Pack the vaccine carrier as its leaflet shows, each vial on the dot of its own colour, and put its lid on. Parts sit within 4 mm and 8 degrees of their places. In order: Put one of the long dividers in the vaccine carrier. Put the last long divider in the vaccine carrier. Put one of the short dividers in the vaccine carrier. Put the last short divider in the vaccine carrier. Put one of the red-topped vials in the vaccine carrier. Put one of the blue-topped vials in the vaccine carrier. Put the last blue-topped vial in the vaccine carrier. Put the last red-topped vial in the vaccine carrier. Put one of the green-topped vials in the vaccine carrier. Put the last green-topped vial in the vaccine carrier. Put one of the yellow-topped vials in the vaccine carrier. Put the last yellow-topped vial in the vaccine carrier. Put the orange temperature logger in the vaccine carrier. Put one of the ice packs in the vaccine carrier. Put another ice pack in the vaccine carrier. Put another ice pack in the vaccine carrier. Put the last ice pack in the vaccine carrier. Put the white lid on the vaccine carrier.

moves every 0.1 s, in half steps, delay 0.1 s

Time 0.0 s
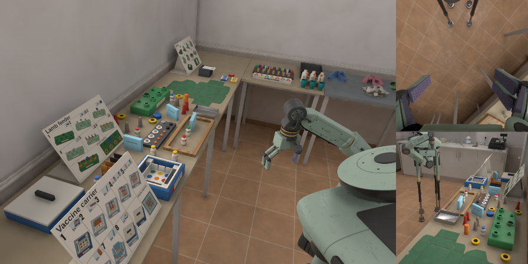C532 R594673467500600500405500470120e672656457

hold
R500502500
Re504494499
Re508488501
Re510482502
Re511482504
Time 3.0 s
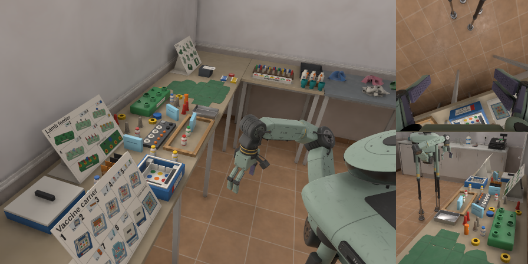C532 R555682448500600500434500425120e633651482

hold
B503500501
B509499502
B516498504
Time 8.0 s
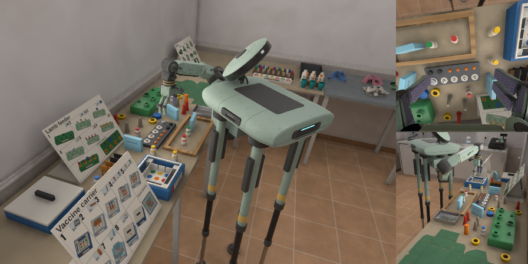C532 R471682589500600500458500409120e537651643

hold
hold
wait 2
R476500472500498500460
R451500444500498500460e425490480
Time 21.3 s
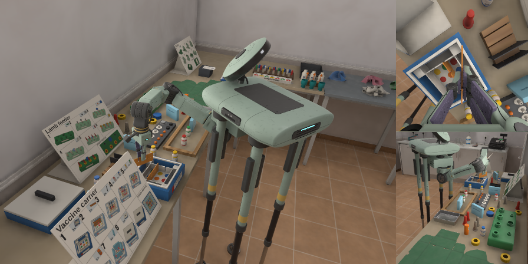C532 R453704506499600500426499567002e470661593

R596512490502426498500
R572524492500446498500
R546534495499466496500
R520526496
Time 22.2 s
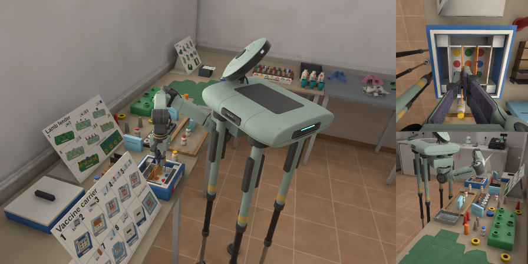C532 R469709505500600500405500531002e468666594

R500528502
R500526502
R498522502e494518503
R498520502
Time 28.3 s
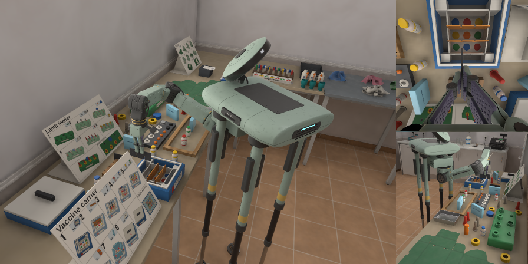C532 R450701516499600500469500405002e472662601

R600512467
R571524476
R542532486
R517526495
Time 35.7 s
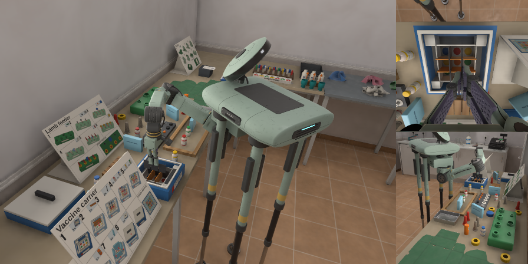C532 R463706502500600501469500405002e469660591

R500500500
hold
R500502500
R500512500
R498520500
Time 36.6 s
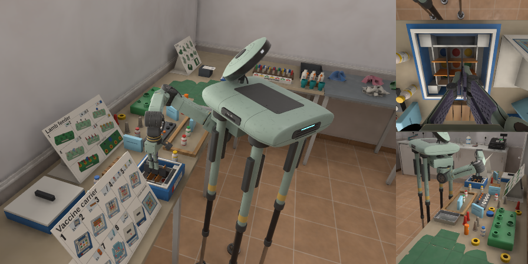C532 R463712502500600500469500405002e468663591

R500528500
R500526500
R500516500
hold
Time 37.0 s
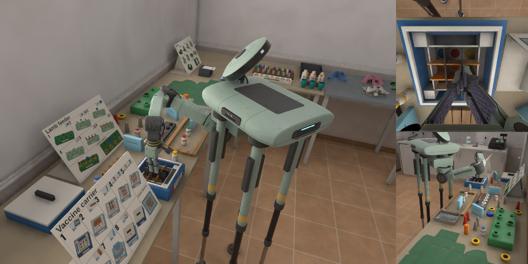C532 R463717502500600500469500405002e467665591

hold
R500500500
hold
R500502500
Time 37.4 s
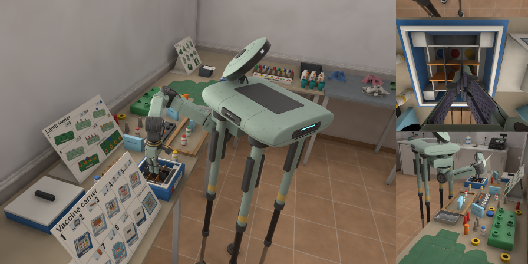C532 R463717502500600500469500405002e467665592

R502512500
R502520500
R500514500
R498504500500500500510
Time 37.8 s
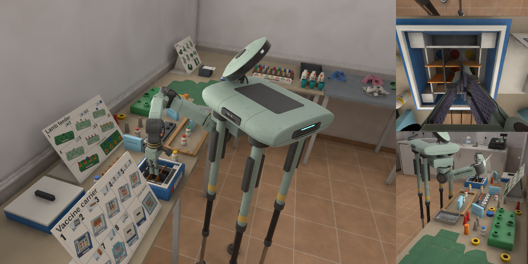C532 R463720502500600500469500405002e467666592

R500500500500500500508
hold
hold
R498498500
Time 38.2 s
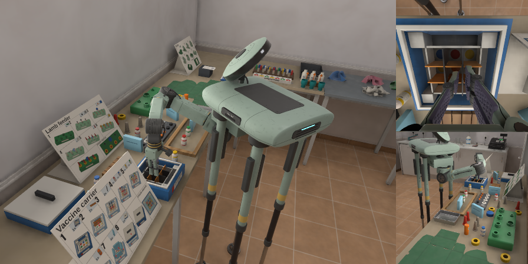C532 R463719502500600500469500405013e467666592

R496468503
R494436511
R485426539
R473438570500500500532
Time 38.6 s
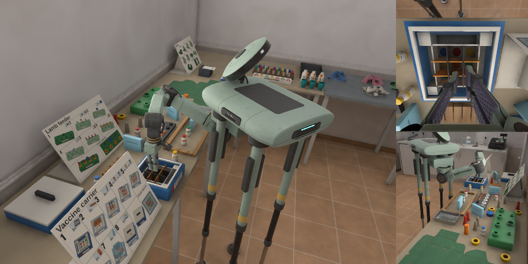C532 R462709505500600500469500405014e470662594

R463458595
R459478605
R456492612
R455498616
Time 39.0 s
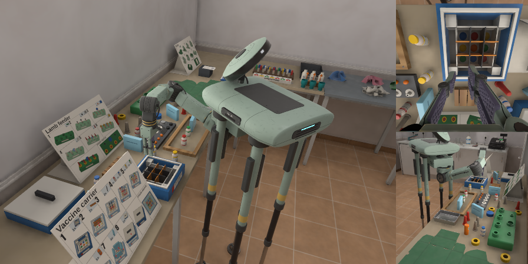C532 R453703527500600500469500405035e477664611

R455502614
R453502617e548518568
R455502614e558494560
R453500617502500502500e559492554
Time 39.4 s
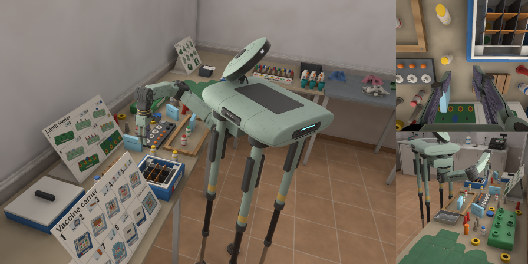C532 R443703551500600499469500405046e487668626

R453498617e547506546
R455502616e546500538
R455502614e546486530
R453498617e537492525
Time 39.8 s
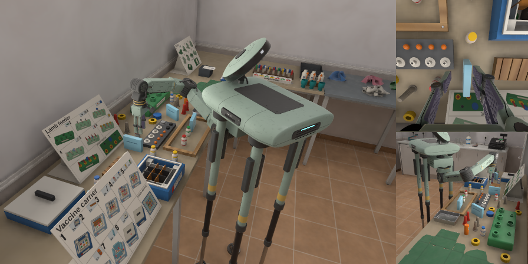C532 R433703576500600500469500405046e497667635

R454500613e524506520
R457504606
R469514581
R479520551
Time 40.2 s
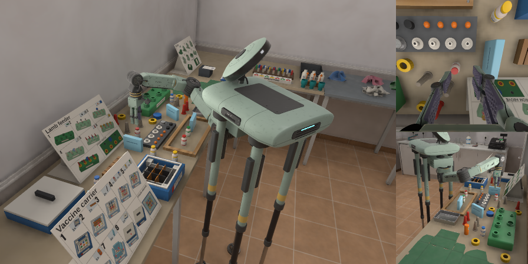C532 R425704597500600500469500405046e501669638

R490516522
R495506507
hold
hold
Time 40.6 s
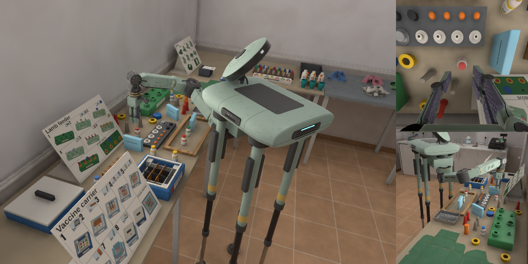C532 R423706600500600500469500405046e501670639

hold
hold
R504538499
R506572499
R504576499
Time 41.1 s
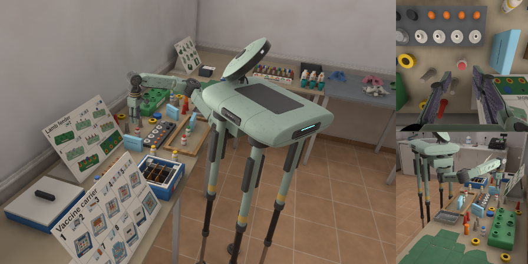C532 R424711600500600500469500405046e502674640

R502554500498500500469
R502528498
R500512500500500500500
hold
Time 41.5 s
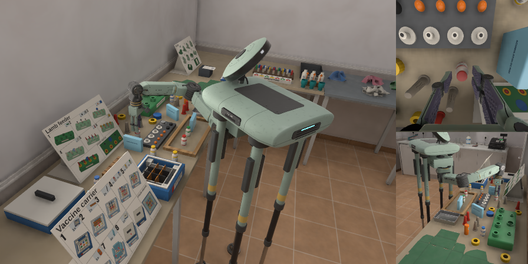C532 R424721600500600500469500405037e502678642

hold
hold
hold
hold
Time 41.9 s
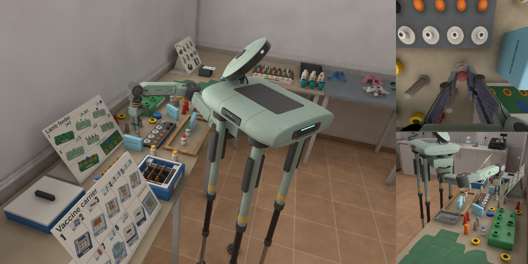C532 R424721600500600500469500405021e502678642

R500494500500500500492
R500464500
R502428500
R505406493
R510402480
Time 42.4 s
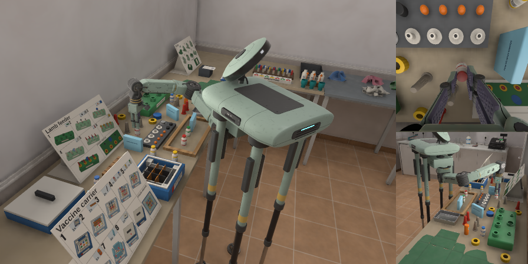C532 R424711600500600500469500405021e502671640

R523414451
R536434424
R547462406
R553480392
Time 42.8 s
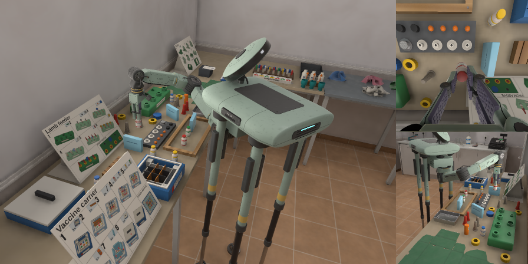C532 R430695588499600500469500405021e501663635

R556494388
R558500387
R558500385
R557500383
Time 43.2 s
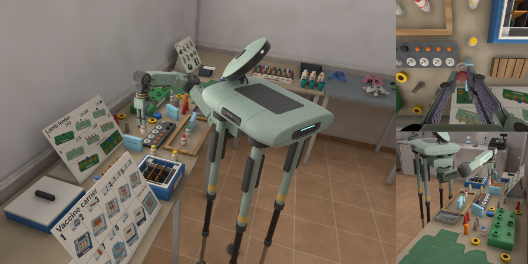C532 R444693562499600501469500405021e497658630

R559502383
R559502383e452492450
R559500383e444498441
R558502385e436510433
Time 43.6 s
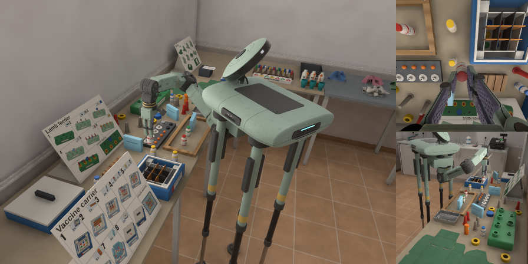C532 R455693541499600501469500405021e488655619

R558502385e443500423
R556502386e443500415
R554504390e446504410
R550512399e457502414
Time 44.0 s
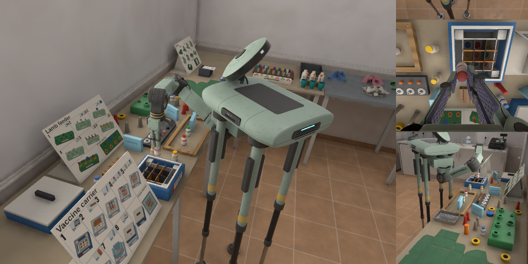C532 R467693517499600501469500405021e476655601

R536526430e466516439
R521536459e467536464
R507528484e477534486
R501512496
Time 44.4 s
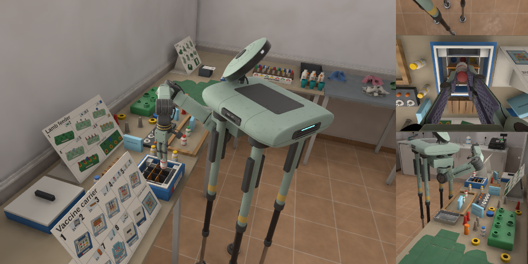C532 R474699504499600500470500405021e470659591

hold
hold
R498516500
R496532501
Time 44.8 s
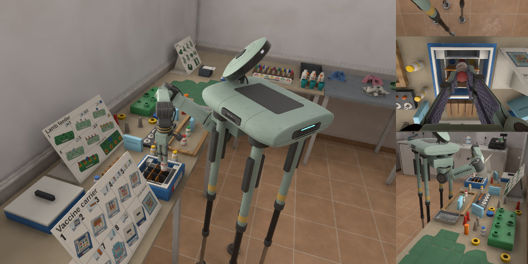C532 R474700503499600500469500405021e470660591

R498540500
R500540500
R500546500
R500550500
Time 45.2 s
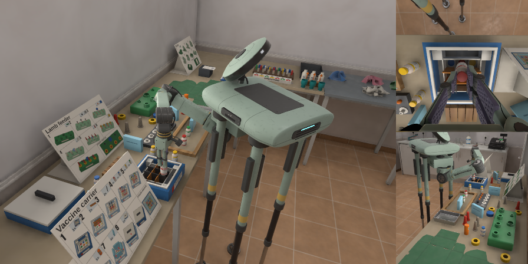C532 R474708503499600500470500405021e468664592

R500544500
R500532502
R500516502
R500504500500500500510
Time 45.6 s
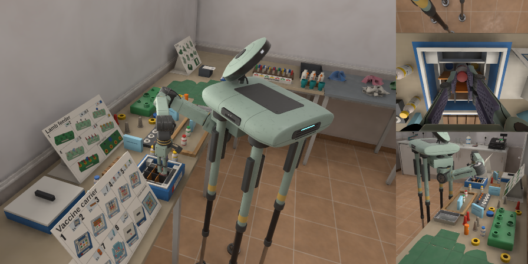C532 R474717504500600500469500405021e467667593

R500500500500500500506
hold
hold
hold
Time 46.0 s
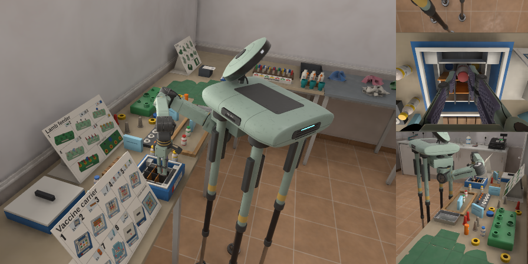C532 R474717504499600500469500405027e467667593

hold
R501466504
R499434514500500500519
R499432547500504502500
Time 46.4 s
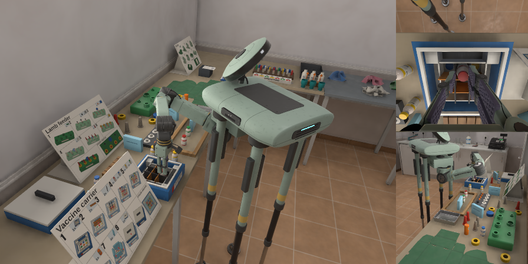C532 R474712504499600500469500405027e469664594

R498454584503508504500
R497476611503512504500
R496490621503512504500
R495498623503512504500
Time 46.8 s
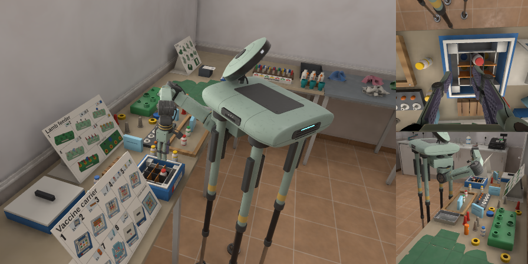C532 R473704522497600501464499407046e478664613

R495500625503514506500e581512607
R496500627505514505500e599500603
R497500625505512505500e614492594
R497502623505512503500e616500584
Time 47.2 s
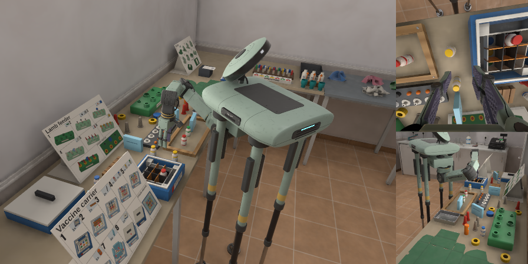C532 R472703552493600503454499411046e497666634

R497502625505512503500e624498572
R498500627505512503500e623502560
R497500623505514505500e623500546
R495500625505514505500e619504537
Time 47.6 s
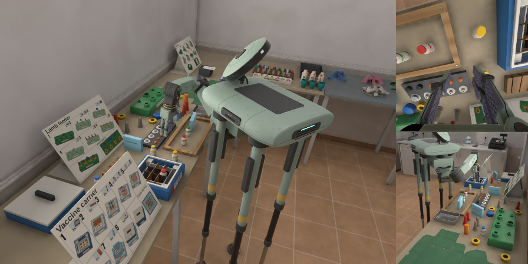C532 R471703575491599505448500415046e523667648

R495500623505512505500e616496523
R496500627505512505500e611500516
R497500623505512503500e590512511
R495500625505514503500e586500502
